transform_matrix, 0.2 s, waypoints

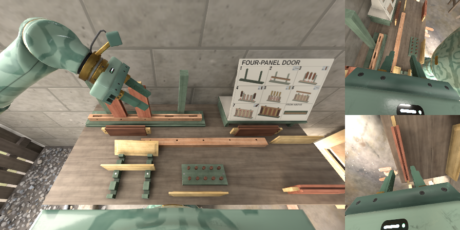R 203 -600 165, 0 0 -100, 100 0 0, 43. L 393 79 359, 1 -71 -71, -100 0 -1, 43. Base. Head 0 51. Camera 145 -1 599, 62 0 -78, 0 -100 0
right matrix: 0.003 1.000 0.003 0.203 1.000 -0.003 0.003 -0.600 0.003 0.003 -1.000 0.165; gripper: 0.043
left matrix: -0.009 -1.000 0.006 0.393 -0.709 0.002 -0.705 0.079 0.705 -0.011 -0.709 0.359; gripper: 0.043
base: 0.000 0.000 0.000
head: -0.001 0.898

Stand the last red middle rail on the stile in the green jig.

right matrix: 0.003 1.000 0.003 0.203 1.000 -0.003 0.002 -0.600 0.002 0.003 -1.000 0.165
left matrix: -0.009 -1.000 0.001 0.393 -0.714 0.005 -0.700 0.080 0.700 -0.007 -0.714 0.359
head: -0.004 0.896
